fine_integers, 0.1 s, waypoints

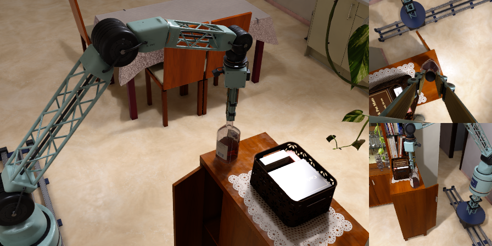R 930 23 1334, 0 0 -100, 46 89 1, 34. Camera 166 -1056 2344, 35 69 -63, 89 -45 0
92960,2275,133367,7498,30495,78,3360

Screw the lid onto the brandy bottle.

92959,2292,132867,12549,28778,73,2517
